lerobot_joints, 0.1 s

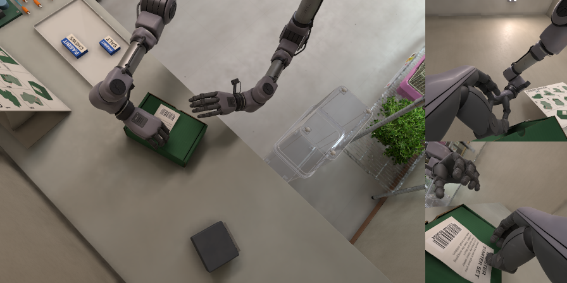R joints 58 -9 37 53 -87 -81, 649 11 954, 0 37 -93, 0 93 37, 20, tips 15 30 124, 22 64 125, 5 65 126, -12 65 122, -32 66 109. L joints -5 4 108 109 -41 -80, 502 60 982, 59 -76 -28, -34 8 -94, 46, tips 15 -16 124, 23 -78 125, 5 -78 125, -14 -78 122, -35 -79 110. Torso joints 477. Base. Camera 922 205 1961, -32 -3 -95, -47 88 13
{"right_j1.pos": 58.3, "right_j2.pos": -9.2, "right_j3.pos": 37.3, "right_j4.pos": 53.3, "right_j5.pos": -86.7, "right_j6.pos": -81.2, "right_grip.pos": 21, "right_thumb_x.pos": 15.3, "right_thumb_y.pos": 29.9, "right_thumb_z.pos": 124.0, "right_index_x.pos": 22.0, "right_index_y.pos": 64.4, "right_index_z.pos": 125.3, "right_middle_x.pos": 5.0, "right_middle_y.pos": 64.8, "right_middle_z.pos": 125.7, "right_ring_x.pos": -12.4, "right_ring_y.pos": 65.2, "right_ring_z.pos": 121.7, "right_little_x.pos": -32.1, "right_little_y.pos": 66.1, "right_little_z.pos": 109.2, "left_j1.pos": -5.0, "left_j2.pos": 4.1, "left_j3.pos": 108.0, "left_j4.pos": 109.4, "left_j5.pos": -41.4, "left_j6.pos": -79.7, "left_grip.pos": 48, "left_thumb_x.pos": 14.8, "left_thumb_y.pos": -16.3, "left_thumb_z.pos": 123.9, "left_index_x.pos": 23.3, "left_index_y.pos": -77.7, "left_index_z.pos": 125.2, "left_middle_x.pos": 5.0, "left_middle_y.pos": -77.7, "left_middle_z.pos": 125.4, "left_ring_x.pos": -13.5, "left_ring_y.pos": -78.0, "left_ring_z.pos": 121.9, "left_little_x.pos": -34.7, "left_little_y.pos": -78.8, "left_little_z.pos": 109.7, "t1.pos": 477.1, "forward.pos": 0.0, "left.pos": 0.0, "turn_left.pos": 0.0}

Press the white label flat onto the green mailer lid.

{"right_j1.pos": 57.6, "right_j2.pos": -9.0, "right_j3.pos": 37.5, "right_j4.pos": 53.5, "right_j5.pos": -86.6, "right_j6.pos": -81.6, "right_grip.pos": 38, "right_thumb_x.pos": 10.7, "right_thumb_y.pos": 13.3, "right_thumb_z.pos": 125.9, "right_index_x.pos": 21.9, "right_index_y.pos": 64.8, "right_index_z.pos": 126.0, "right_middle_x.pos": 5.0, "right_middle_y.pos": 65.0, "right_middle_z.pos": 126.0, "right_ring_x.pos": -12.7, "right_ring_y.pos": 65.1, "right_ring_z.pos": 121.7, "right_little_x.pos": -32.2, "right_little_y.pos": 65.9, "right_little_z.pos": 109.3, "left_j1.pos": -6.7, "left_j2.pos": 14.7, "left_j3.pos": 111.2, "left_j4.pos": 120.0, "left_j5.pos": -37.3, "left_j6.pos": -80.3, "left_grip.pos": 50, "left_thumb_x.pos": 14.8, "left_thumb_y.pos": -15.3, "left_thumb_z.pos": 123.9, "left_index_x.pos": 23.5, "left_index_y.pos": -78.1, "left_index_z.pos": 125.1, "left_middle_x.pos": 5.0, "left_middle_y.pos": -78.2, "left_middle_z.pos": 125.4, "left_ring_x.pos": -13.6, "left_ring_y.pos": -78.7, "left_ring_z.pos": 121.9, "left_little_x.pos": -34.9, "left_little_y.pos": -79.2, "left_little_z.pos": 109.7, "t1.pos": 476.5, "forward.pos": 0.0, "left.pos": 0.3, "turn_left.pos": 0.0}
